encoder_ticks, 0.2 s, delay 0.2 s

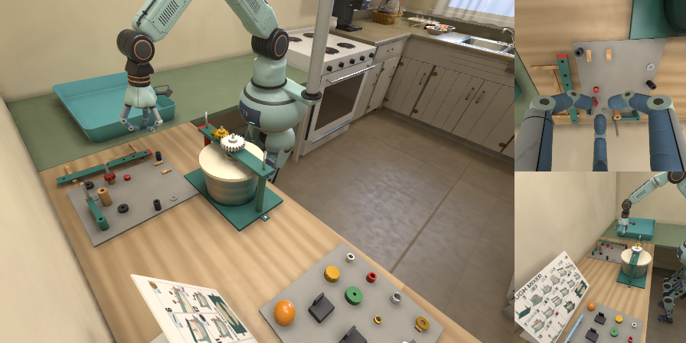R joints -5 36 88 -2 43 -52, 581 45 190, 12 0 -99, 53 84 7, 24, tips 0 -19 132, 18 10 132, -18 10 132. Torso joints 306. Base. Camera 828 817 661, -55 -53 -64, -74 67 7
1995,2457,3050,2031,2542,1457,24,0,-19,132,18,10,132,-18,10,132,306,0,0,2048

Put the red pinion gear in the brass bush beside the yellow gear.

2026,2650,2705,2042,2695,1417,12,0,-17,131,13,8,129,-13,7,129,306,0,0,2048
